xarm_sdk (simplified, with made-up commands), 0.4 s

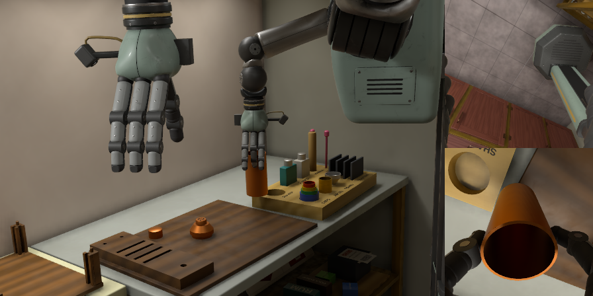R 389 -457 167, 0 3 -100, -10 99 3, 57, tips 0 -38 145, 23 83 143, 0 36 146, -23 79 145. L 333 448 433, 0 0 -100, 0 -100 0, 126, tips 0 76 145, 23 -74 147, 0 -74 147, -23 -74 147. Base. Camera 70 1122 599, 25 -94 -24, -97 -24 -5
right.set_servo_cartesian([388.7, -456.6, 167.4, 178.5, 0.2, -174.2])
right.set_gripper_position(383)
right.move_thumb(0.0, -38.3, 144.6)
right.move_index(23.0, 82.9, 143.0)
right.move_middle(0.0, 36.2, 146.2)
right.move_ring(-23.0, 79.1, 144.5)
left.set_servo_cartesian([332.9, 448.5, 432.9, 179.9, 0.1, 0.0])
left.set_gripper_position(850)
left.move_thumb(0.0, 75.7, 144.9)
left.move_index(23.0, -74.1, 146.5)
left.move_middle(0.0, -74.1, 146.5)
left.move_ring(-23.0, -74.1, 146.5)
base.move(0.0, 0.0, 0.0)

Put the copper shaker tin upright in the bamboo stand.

right.set_servo_cartesian([353.5, -526.0, 165.7, 178.6, 0.0, -174.3])
right.set_gripper_position(283)
right.move_thumb(0.0, -19.0, 140.8)
right.move_index(23.0, 77.2, 145.6)
right.move_middle(0.0, 8.3, 139.2)
right.move_ring(-23.0, 77.6, 145.4)
left.set_servo_cartesian([333.6, 448.7, 432.6, 179.9, 0.1, 0.0])
